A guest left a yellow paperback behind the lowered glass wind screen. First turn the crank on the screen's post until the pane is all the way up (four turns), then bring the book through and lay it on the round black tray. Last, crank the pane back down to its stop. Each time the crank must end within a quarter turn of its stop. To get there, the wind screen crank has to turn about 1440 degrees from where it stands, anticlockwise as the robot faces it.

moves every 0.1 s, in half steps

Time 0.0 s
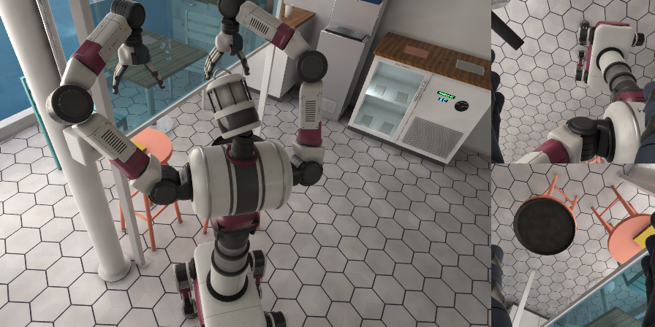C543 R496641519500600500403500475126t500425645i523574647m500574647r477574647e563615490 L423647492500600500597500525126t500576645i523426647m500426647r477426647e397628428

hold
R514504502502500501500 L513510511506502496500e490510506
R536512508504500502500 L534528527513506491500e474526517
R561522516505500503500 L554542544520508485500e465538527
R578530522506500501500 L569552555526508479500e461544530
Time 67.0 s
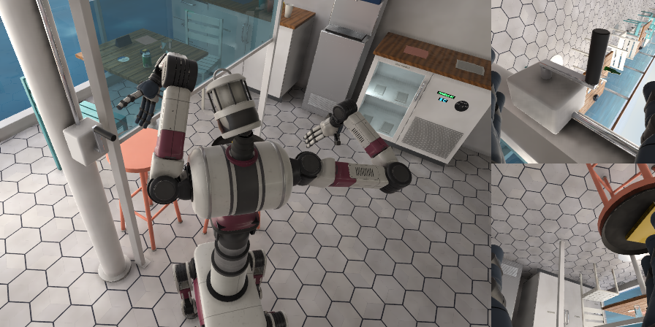C543 R610725538491594534403500475126t500425645i523574647m500574647r477574647e656700458 L410686504451557434471418451126t500575645i523426647m500426647r477426647e461623473

hold
hold
hold
hold
hold
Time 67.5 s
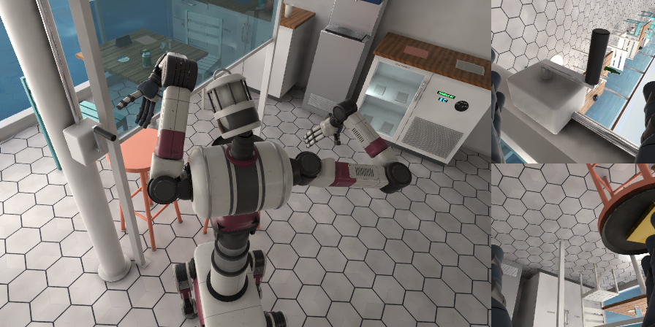C543 R610725538491594534403500475126t500425645i523574647m500574647r477574647e656700458 L410686504451557434471418451126t500575645i523426647m500426647r477426647e461623473

done
